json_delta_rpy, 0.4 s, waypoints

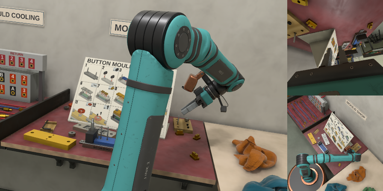R 618 42 138, -23 67 -71, -95 -33 0, 21. Base. Camera -396 -253 444, 87 42 -24, 46 -88 11

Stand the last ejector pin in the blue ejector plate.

{"arm": {"position": {"x": 149.8, "y": 64.9, "z": -31.9}, "rotation": {"roll": -0.1, "pitch": -0.2, "yaw": -0.1}}}
